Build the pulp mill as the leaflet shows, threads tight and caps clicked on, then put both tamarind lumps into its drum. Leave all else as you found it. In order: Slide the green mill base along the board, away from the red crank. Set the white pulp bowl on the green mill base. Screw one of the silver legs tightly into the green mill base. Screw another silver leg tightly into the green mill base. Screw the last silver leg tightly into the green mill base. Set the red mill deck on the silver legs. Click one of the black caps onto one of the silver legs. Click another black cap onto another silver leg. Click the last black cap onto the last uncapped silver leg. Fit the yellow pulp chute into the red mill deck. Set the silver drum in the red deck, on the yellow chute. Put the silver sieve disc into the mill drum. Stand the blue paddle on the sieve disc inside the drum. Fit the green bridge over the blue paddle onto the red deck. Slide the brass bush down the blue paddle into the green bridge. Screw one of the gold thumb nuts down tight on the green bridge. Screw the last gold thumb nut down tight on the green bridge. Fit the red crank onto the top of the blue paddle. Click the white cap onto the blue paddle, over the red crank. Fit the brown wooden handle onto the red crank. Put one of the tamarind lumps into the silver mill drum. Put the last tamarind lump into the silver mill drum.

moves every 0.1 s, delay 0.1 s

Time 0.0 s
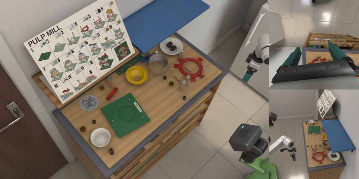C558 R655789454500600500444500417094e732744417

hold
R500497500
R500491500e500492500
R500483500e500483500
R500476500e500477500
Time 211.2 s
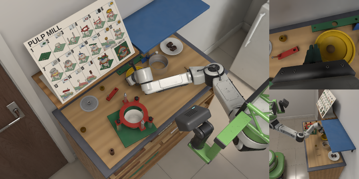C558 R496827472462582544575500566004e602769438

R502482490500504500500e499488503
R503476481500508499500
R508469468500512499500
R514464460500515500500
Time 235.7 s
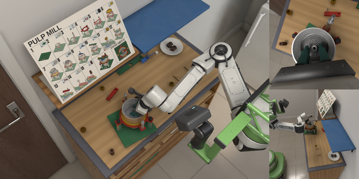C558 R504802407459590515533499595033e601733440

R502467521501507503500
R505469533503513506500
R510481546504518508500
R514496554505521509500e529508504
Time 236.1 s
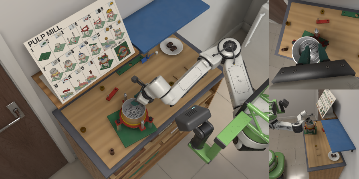C558 R506790417456587523545499589030e607726440

R517508559506522509500e529517505
R518514561507521509500e525525504
R517518561507520508500e520529503
R517519561507519507500e517526502
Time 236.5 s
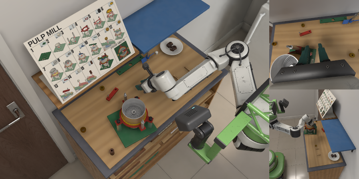C558 R513793442456579543570500571030e619733442

R517520561508518506500e513526501
R516520560508518505500
R515520560507517504500
R514518560507516504500
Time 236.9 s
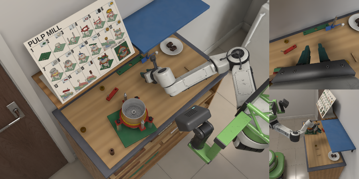C558 R520802468464570562586500550030e624744442

R514518561507515503500
R512517560507514503500
R510515557507513502500
R508512552506512502500
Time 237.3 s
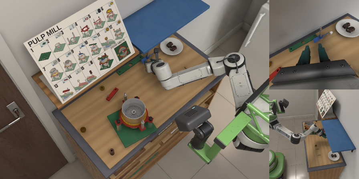C558 R526810493476562575595500531030e623753442

R505508540505508501500
R503505526503505501500
R501502513
hold
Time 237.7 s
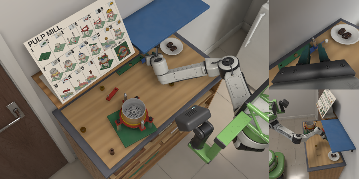C558 R529813508484557580598500520030e619759441

hold
hold
hold
R498505507500501500500
R496510514
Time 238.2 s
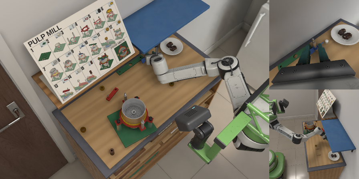C558 R528813509484557580598500520030e618759441

R495513519500501500500
R496513519
R497511515
R498507510
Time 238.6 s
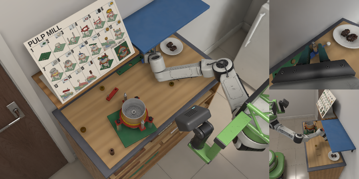C558 R527819517485557581598500518030e613762441

R499503505
hold
hold
R500499500500500500470
hold
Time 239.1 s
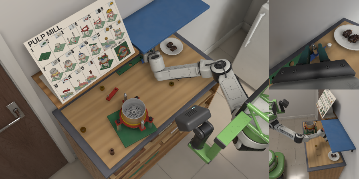C558 R526820518485557581598500519030e611764440

hold
hold
hold
hold
hold
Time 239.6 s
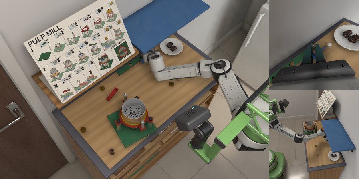C558 R526820519485557581598500519014e611764440

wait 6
R500498499
R500495499
R500491500e500490502
R500488500e501489502
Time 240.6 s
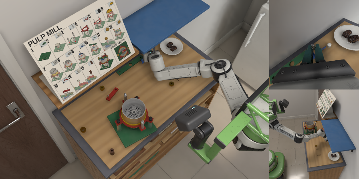C558 R526819518485557581598500519014e611763440

R500488500
R500491500
R500495500
hold
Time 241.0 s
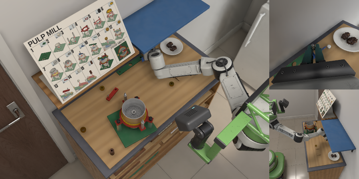C558 R526815518485557581598500519014e612760441

hold
R499495488500495500500
R497490473500490500500
R495485457500484500500
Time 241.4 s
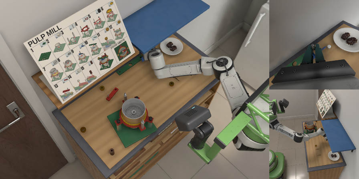C558 R526814517483557580598500521014e613759441

R493484446500481500500
R492482440500479500500
R491480439500479500500
R491478439500478500500
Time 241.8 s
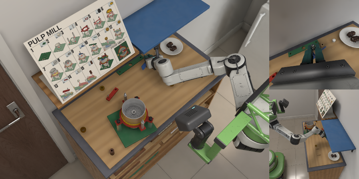C558 R524809499466557575591500541014e626754441

R490475440500478500500
R489472441500477500500e517470498
R487468443499476500500e513466497
R487465445499474500500e511463495
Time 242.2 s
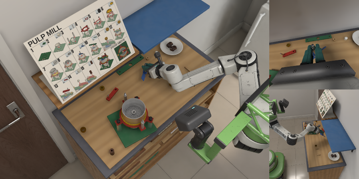C558 R519798471442557559571500570014e635745441

R486462445500473500500
R485463445500474500500
R484465444500474500500
R484471441500476500500
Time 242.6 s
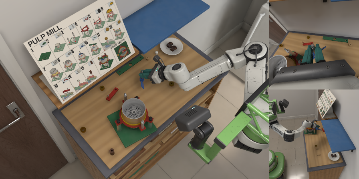C558 R513783449425557534541500591014e639729438

R485479439500479500500
R485488439499482500500
R488495443499486500500
R491500453500490501500
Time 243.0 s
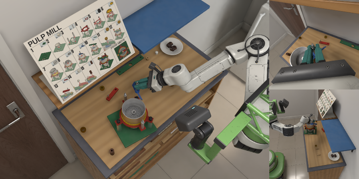C558 R506774424419558510512500599014e634717436

R494503465500494501500
R496504478500496500500
R497504486
R499507493500499500500
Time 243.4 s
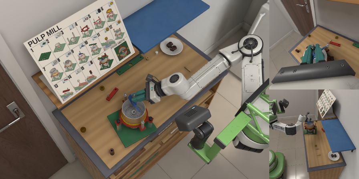C558 R503775409418557501502500600014e628719438

R500509497
R500511500
R500511500
R500512500
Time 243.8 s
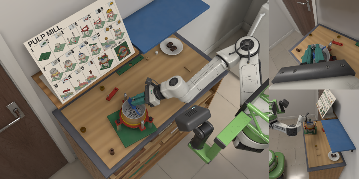C558 R503779406418557500500500600014e626723439

R501511500
R500507500
hold
hold
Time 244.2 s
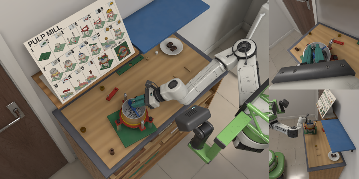C558 R503783406418557500500500600014e626728440

hold
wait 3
R501502500500501500500
R501504500
R500505500499501500500
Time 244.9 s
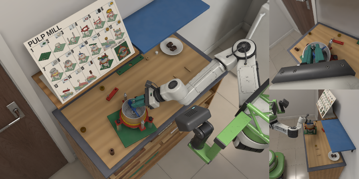C558 R503784407418557501501500600014e626729440

R500505500499502500500
R500506500
R500506499500501500500
R500505500
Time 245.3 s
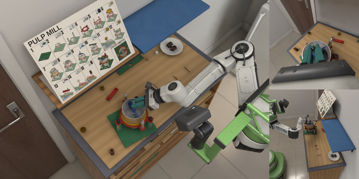C558 R503786407418557502503501600014e625732441

R500505500
R500505500
R500506499
R500506499
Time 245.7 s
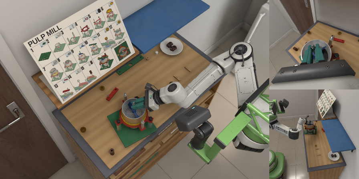C558 R503789407418557502503501600014e625735441

R500505500
R500505500
R500504500
hold
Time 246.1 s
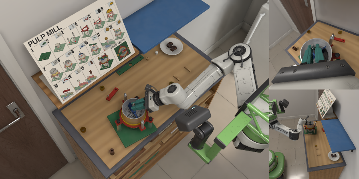C558 R503791406418557502503501600014e625737442

R500500500
hold
hold
hold
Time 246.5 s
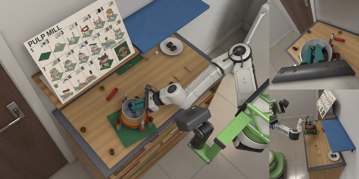C558 R503791406418557502503501600014e625737442

hold
hold
R500500500500500500513
hold
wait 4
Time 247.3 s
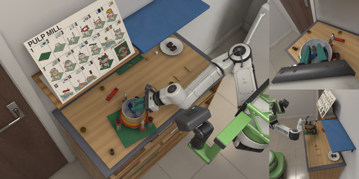C558 R503791407418557502503501600023e625737442

hold
hold
hold
hold
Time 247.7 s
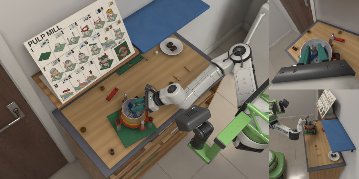C558 R503791407418557502503501600027e625737442

R502498500
R506496500
R510493499
R513490500
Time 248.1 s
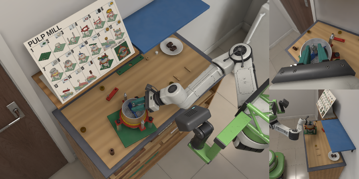C558 R504790406418557502503501600027e626737442

R514487500
R511482500
R506476500
R501472501
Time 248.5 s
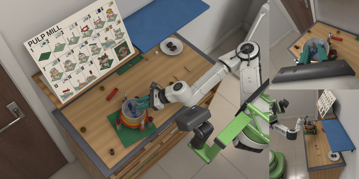C558 R509786406418557502503501600027e632730440

R498472500
R497477499
R498484499
R499492499
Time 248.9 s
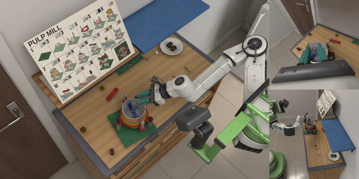C558 R509774406418557502503501600027e632718437

hold
hold
hold
hold
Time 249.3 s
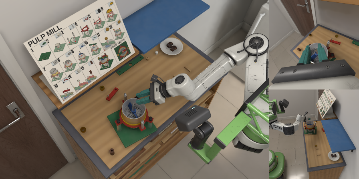C558 R508772406418557502503501600027e632715436

hold
B504499500
B512497500
B520495500
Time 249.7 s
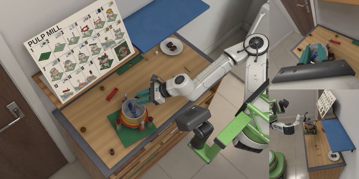C558 R508772407418557502503501600027e632716437

B527494499
B530493499
B530493499
B526494500
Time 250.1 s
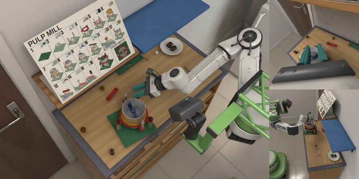C558 R503772417418557502504501600027e627716447

B519496500
B510497500
hold
hold
